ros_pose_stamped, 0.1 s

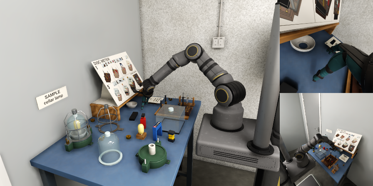R 568 -175 25, 27 4 -96, 16 -99 0, 81, tips 13 -10 103, 18 89 104, 3 90 105. Base. Camera 89 897 532, 40 -85 -33, -91 -40 -6
pose: {position: {x: 0.5679, y: -0.1745, z: 0.0254}, orientation: {x: -0.987, y: -0.079, z: -0.138, w: 0.011}}
gripper: {position: 0.0806}
thumb: {thumb_x: 0.0126, thumb_y: -0.0104, thumb_z: 0.1033}
index: {index_x: 0.0178, index_y: 0.0890, index_z: 0.1043}
middle: {middle_x: 0.0034, middle_y: 0.0897, middle_z: 0.1053}
base: {forward: 0.0000, left: 0.0000, turn_left: 0.000}

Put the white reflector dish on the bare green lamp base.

pose: {position: {x: 0.5701, y: -0.1749, z: 0.0253}, orientation: {x: -0.986, y: -0.077, z: -0.145, w: 0.010}}
thumb: {thumb_x: 0.0126, thumb_y: -0.0103, thumb_z: 0.1033}
middle: {middle_x: 0.0034, middle_y: 0.0896, middle_z: 0.1053}
base: {forward: 0.0000, left: -0.0001, turn_left: 0.000}
